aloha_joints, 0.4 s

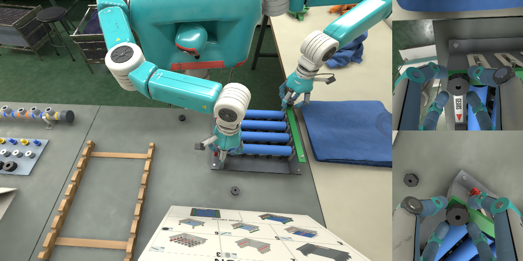R joints 90 5 -67 54 81 -92 -99, 500 62 878, 0 0 -100, -96 27 0, 38, tips 0 -26 123, 26 0 123, 0 26 123, -26 0 123. L joints 83 91 -89 139 -91 70 100, 314 325 877, 1 -1 -100, 81 59 0, 38, tips 0 26 123, 25 0 123, 0 -25 123, -26 0 123. Torso joints 384. Base. Camera 787 -21 1417, -56 0 -83, 5 100 -3
[1.455, 1.592, -1.561, 2.424, -1.588, 1.222, 1.753, 0.30, 0.000, 0.026, 0.123, 0.025, 0.000, 0.123, 0.000, -0.025, 0.123, -0.026, 0.000, 0.123, 1.572, 0.091, -1.174, 0.938, 1.413, -1.598, -1.734, 0.30, 0.000, -0.026, 0.123, 0.026, 0.000, 0.123, 0.000, 0.026, 0.123, -0.026, 0.000, 0.123, 0.384, 0.000, 0.000, 0.000]

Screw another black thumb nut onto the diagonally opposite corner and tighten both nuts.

[1.427, 1.590, -1.529, 2.418, -1.582, 1.231, 2.713, 0.30, 0.000, 0.026, 0.123, 0.025, 0.000, 0.123, 0.000, -0.026, 0.123, -0.025, 0.000, 0.123, 1.578, 0.096, -1.191, 0.945, 1.428, -1.587, -2.692, 0.30, 0.000, -0.026, 0.123, 0.026, 0.000, 0.123, 0.000, 0.026, 0.123, -0.026, 0.000, 0.123, 0.384, 0.000, 0.000, 0.000]
